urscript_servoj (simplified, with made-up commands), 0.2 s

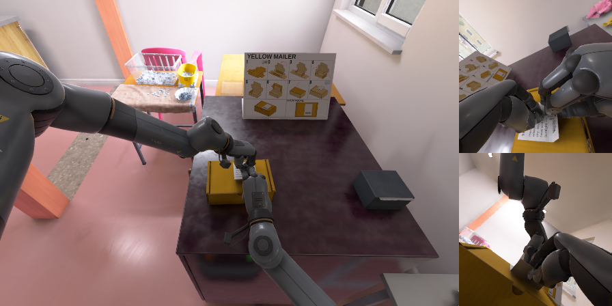R joints -10 20 -38 104 -97 -36 107, 518 -53 959, 84 5 -54, 54 3 84, 3, tips 16 36 124, 24 55 124, 6 56 124, -13 42 57. L joints 99 38 -127 88 0 8 111, 569 -52 942, -3 -8 -100, -50 86 -5, 0, tips 17 -45 122, 24 -53 124, 6 -48 123, -14 -42 57. Torso joints 720. Base. Head 0 46. Camera 129 1 1476, 70 0 -72, 0 -100 0
right: servoj([-0.1743, 0.3481, -0.6716, 1.8086, -1.6934, -0.6248, 1.8728])
right: rq_move(248)
right: set_thumb([0.016, 0.036, 0.124])
right: set_index([0.024, 0.055, 0.124])
right: set_middle([0.006, 0.056, 0.124])
right: set_ring([-0.013, 0.042, 0.057])
left: servoj([1.7270, 0.6604, -2.2142, 1.5370, -0.0073, 0.1342, 1.9451])
left: rq_move(255)
left: set_thumb([0.017, -0.045, 0.122])
left: set_index([0.024, -0.053, 0.124])
left: set_middle([0.006, -0.048, 0.123])
left: set_ring([-0.014, -0.042, 0.057])
set_torso([0.720])
set_base([0.000, 0.000, 0.0000])
set_head([0.0004, 0.8015])

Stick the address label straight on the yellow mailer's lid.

right: servoj([-0.1729, 0.3411, -0.6658, 1.8174, -1.6801, -0.6172, 1.8551])
right: rq_move(231)
right: set_thumb([0.017, 0.033, 0.122])
right: set_index([0.025, 0.061, 0.124])
right: set_middle([0.006, 0.062, 0.124])
right: set_ring([-0.013, 0.041, 0.057])
left: servoj([1.7093, 0.6499, -2.2107, 1.5229, -0.0083, 0.1309, 1.9385])
left: set_thumb([0.020, -0.066, 0.112])
left: set_index([0.023, -0.040, 0.118])
left: set_middle([0.006, -0.039, 0.117])
left: set_ring([-0.013, -0.043, 0.057])
set_base([0.000, 0.000, 0.0004])
